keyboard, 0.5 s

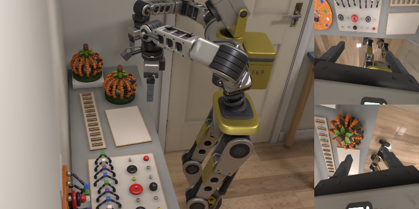R -32 906 1637, -1 100 0, 81 0 59, 80. L 13 752 1106, 0 100 0, -2 0 100, 110. Base. Camera 1160, 3 60 80, 100 -5 0

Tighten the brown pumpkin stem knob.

R> d17 f4 w4 q4
